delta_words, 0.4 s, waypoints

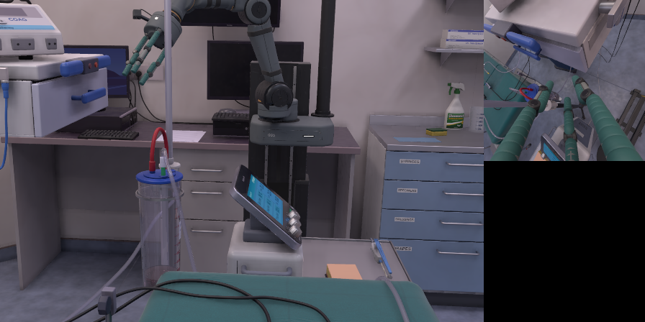R -304 143 1630, -41 72 -56, -87 -13 48, 48. Base. Camera 728, 0 24 97, 100 -2 0

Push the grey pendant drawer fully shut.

R right 44 up 10 away 24 tipaway 1 tipright 1 open 35 B500500500
